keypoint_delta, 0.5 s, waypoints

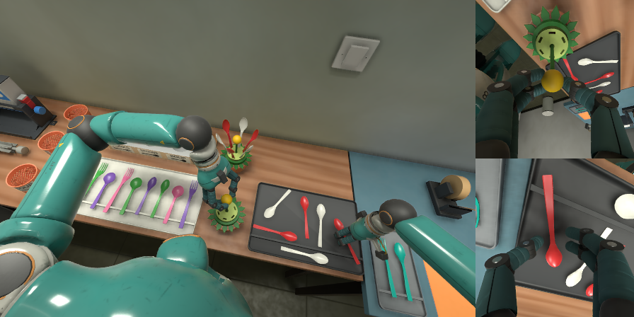R 394 704 160, -1 100 0, -98 -1 -22, 30, tips 0 -25 145, 12 23 146, -12 23 146. L -4 555 229, 30 93 -21, 70 -6 72, 20, tips 0 18 145, 12 -21 146, -12 -18 146. Base. Camera 1588, 4 84 54, 100 -5 0

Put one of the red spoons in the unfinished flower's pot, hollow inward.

R504515498486500498515501504t500507500i500492500m500492500 L500519500490501490510499510t500488496i500511497m500509497
